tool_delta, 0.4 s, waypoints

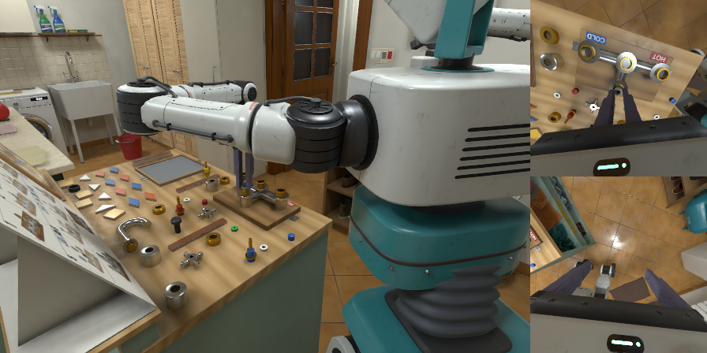R 456 221 851, 0 100 0, 98 0 18, 128. L -69 390 785, -3 100 -6, 93 0 -36, 19. Base. Camera 481, -1 42 91, 100 2 0

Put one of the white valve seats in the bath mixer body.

R500500500 L502499502500490500492 B500500500
